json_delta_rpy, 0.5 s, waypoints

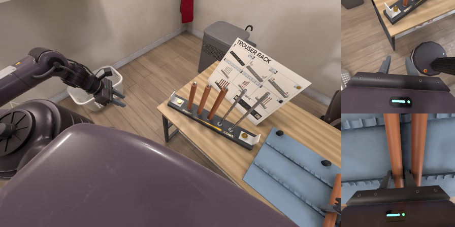R 372 -570 28, 0 0 -100, -21 -98 0, 35. L 301 414 191, 35 -36 -87, -71 -71 0, 41. Base. Head 31 60. Camera 110 34 693, 43 26 -87, 51 -86 0

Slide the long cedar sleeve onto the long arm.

{"right": {"position": {"x": -0.2, "y": 0.3, "z": 0.0}, "rotation": {"roll": -0.1, "pitch": 0.0, "yaw": 0.0}, "grip": 0.00}, "left": {"position": {"x": 0.1, "y": 0.1, "z": -0.1}}, "base": {"forward": -0.1, "left": 0.0, "turn_left": 0.0}, "head": {"pan": -0.1, "tilt": 0.0}}
